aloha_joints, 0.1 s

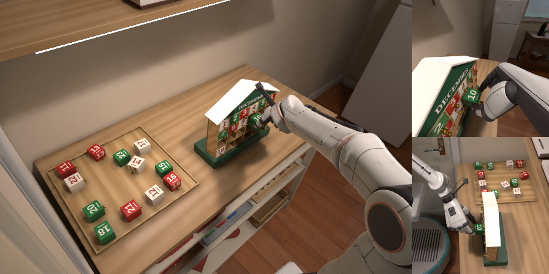R joints 28 -6 122 -47 29 91, 569 -301 182, 52 5 -85, 9 -100 0, 22, tips 22 37 176, 22 96 178, 9 64 89, -15 61 80, -31 59 72. Torso joints 448. Base. Camera 89 345 852, 55 -44 -71, -58 -81 6
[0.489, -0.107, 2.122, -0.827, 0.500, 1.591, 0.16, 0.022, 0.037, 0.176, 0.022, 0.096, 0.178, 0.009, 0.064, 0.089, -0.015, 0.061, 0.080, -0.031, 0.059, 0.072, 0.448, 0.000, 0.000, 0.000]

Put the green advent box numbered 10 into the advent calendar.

[0.491, -0.104, 2.115, -0.807, 0.506, 1.556, 0.05, 0.023, 0.061, 0.169, 0.026, 0.071, 0.170, 0.009, 0.064, 0.089, -0.014, 0.060, 0.080, -0.030, 0.058, 0.073, 0.448, 0.000, 0.000, 0.000]
